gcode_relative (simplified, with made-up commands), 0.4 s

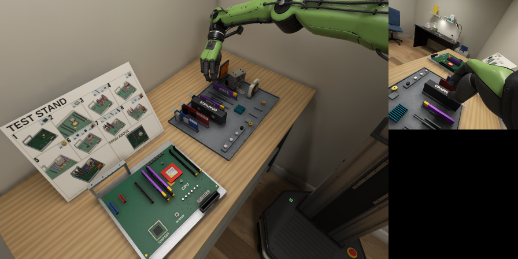R 160 -664 165, 15 28 -95, 93 30 23, 13, tips 15 33 124, 24 61 125, 6 60 125, -10 40 66. Base. Camera 685 -168 730, -41 -48 -78, -76 65 0

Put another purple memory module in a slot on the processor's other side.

G91 G1 X-1.3 Y0.0 Z-66.8 A-6.6 B1.1 C-4.6 S12.5
